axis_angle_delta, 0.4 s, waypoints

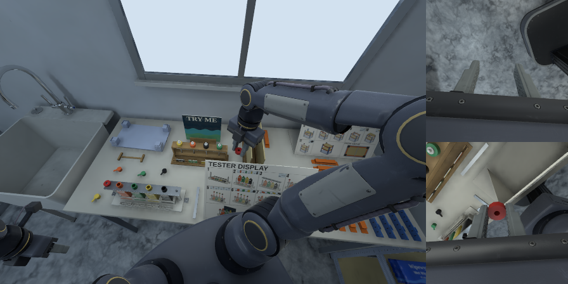R 308 -261 314, -5 13 -99, -94 -34 0, 26. L 298 402 183, 0 0 -100, -50 -86 0, 52. Base. Head -25 52. Camera 39 -31 799, 56 -26 -79, -42 -91 0

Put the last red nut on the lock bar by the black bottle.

right position: 2.3 14.8 0.9; rotation: 0.98 -0.19 -0.02 0.5; gripper: 1.6
left position: 0.0 0.0 0.0
base: 0.0 0.0 0.0
head: 0.1 0.0
